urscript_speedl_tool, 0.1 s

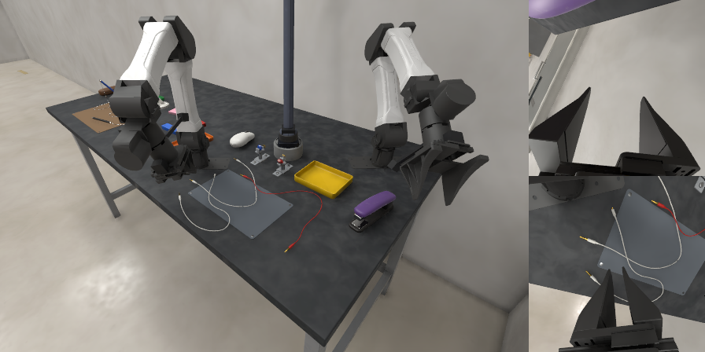R -220 423 623, 29 95 15, 96 -27 -12, 17. L 345 400 454, -12 49 -86, 97 24 1, 75. Camera 505, -2 59 81, 100 4 0

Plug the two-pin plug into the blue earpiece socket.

speedl(in_tool([0.079, 0.049, 0.105, 0.65, 0.85, 0.11]), a=5) # right
rq_move(197) # right
speedl(in_tool([0.000, 0.000, 0.000, 0.00, 0.00, 0.00]), a=5) # left
rq_move(0) # left
